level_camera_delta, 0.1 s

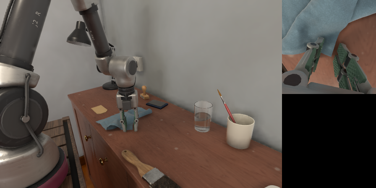R -74 389 653, 0 100 1, 100 0 -1, 32. Camera 1208, -3 36 93, 100 8 0

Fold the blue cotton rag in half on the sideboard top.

R501503500500500499468
